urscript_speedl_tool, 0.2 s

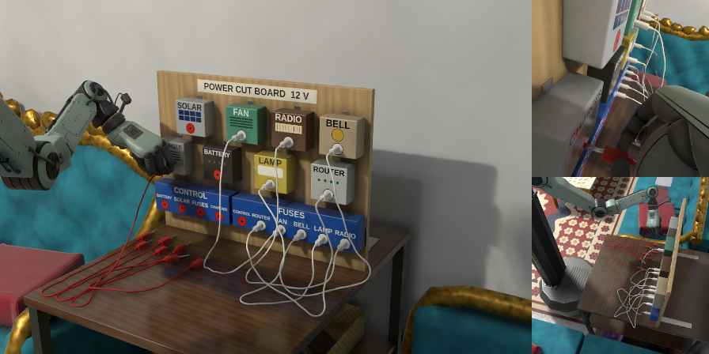R -279 505 1598, 23 93 28, 82 -3 -57, 1, tips 21 42 129, 25 70 132, 8 55 75, -14 52 67. Base. Camera 694, 0 31 95, 100 1 0

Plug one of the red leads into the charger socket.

speedl(in_tool([0.014, -0.002, 0.003, 0.00, 0.00, 0.00]), a=5)
rq_move(255)
set_thumb([0.000, 0.000, 0.000])
set_index([0.000, 0.000, 0.000])
set_middle([0.000, 0.000, 0.000])
set_ring([0.000, 0.000, 0.000])
set_base([0.000, 0.000, 0.00])
